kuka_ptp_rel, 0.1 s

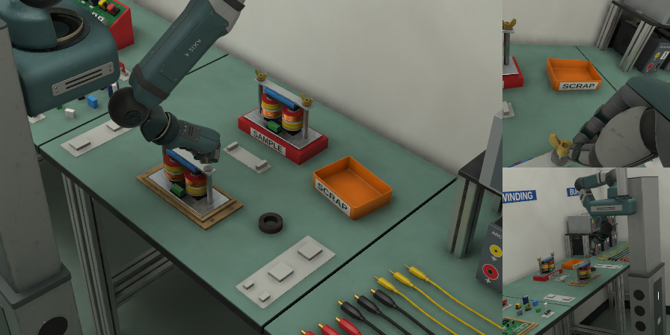R joints 22 85 140 -89 33, 319 -69 152, 30 24 -92, 67 -74 3, 0, tips 16 41 124, 17 54 125, 6 45 62. Torso joints 935. Base. Camera -419 -1095 1136, 50 60 -62, 76 -65 -1

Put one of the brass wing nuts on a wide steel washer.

PTP_REL {A1 0.17, A2 0.63, A3 -0.37, A4 -0.62, A5 0.39}
